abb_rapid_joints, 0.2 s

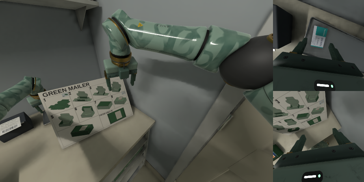R joints 123 -5 -89 69 -113 103 14, 518 114 1135, 28 14 -95, 49 -87 1, 91. L joints 82 56 -66 38 -140 93 11, 562 649 897, 12 20 -97, 84 -54 -1, 74. Torso joints 285. Base. Head 6 34. Camera 177 10 1339, 82 9 -56, 11 -99 0
T_ROB_R: MoveAbsJ [123.0,-5.0,-88.9,68.9,-113.2,102.7,13.6], vmax, fine, tool0;
T_ROB_R: g_MoveTo 91.4;
T_ROB_L: MoveAbsJ [82.1,55.6,-65.5,38.2,-140.4,92.8,11.4], vmax, fine, tool0;
T_ROB_L: g_MoveTo 73.6;
Set_torso [284.6];
Set_base [0.0,0.0,0.0];
Set_head [6.1,33.9];

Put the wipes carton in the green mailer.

T_ROB_R: MoveAbsJ [123.0,-5.1,-89.0,68.9,-113.2,102.6,13.5], vmax, fine, tool0;
T_ROB_L: MoveAbsJ [81.6,55.5,-65.3,38.3,-140.3,92.1,12.0], vmax, fine, tool0;
